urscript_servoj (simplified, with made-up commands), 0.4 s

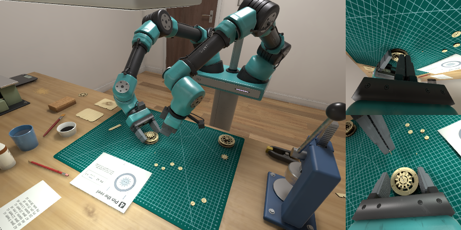R joints 1 68 61 46 51 69, 777 -78 28, 15 80 -58, 98 -18 0, 63. L joints -16 65 68 3 41 -58, 767 -10 69, 10 -39 -91, 95 31 -4, 1. Camera 1222 293 503, -71 -43 -55, -53 85 3
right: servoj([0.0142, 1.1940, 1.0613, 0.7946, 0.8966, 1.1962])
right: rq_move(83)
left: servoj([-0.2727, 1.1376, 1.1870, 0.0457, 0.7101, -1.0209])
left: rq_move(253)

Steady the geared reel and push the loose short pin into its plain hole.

right: rq_move(97)
left: servoj([-0.2877, 1.1618, 1.1740, 0.0278, 0.7068, -1.0736])
left: rq_move(255)
